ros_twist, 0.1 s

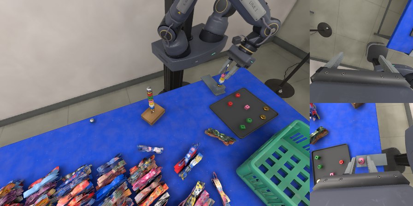R 408 -124 122, -9 -49 -86, -98 18 0, 33. L 406 400 323, 0 0 -100, 0 -100 0, 110. Base. Camera 698 -641 607, -54 25 -80, 51 86 -8

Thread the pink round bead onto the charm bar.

right_twist: {linear: {x: 0.000, y: 0.000, z: 0.000}, angular: {x: 0.00, y: 0.00, z: 0.00}}
right_gripper: {position: 0.033}
left_twist: {linear: {x: 0.000, y: 0.000, z: 0.000}, angular: {x: 0.00, y: 0.00, z: 0.00}}
left_gripper: {position: 0.110}
cmd_vel: {linear: {x: 0.000, y: 0.000}, angular: {z: 0.00}}
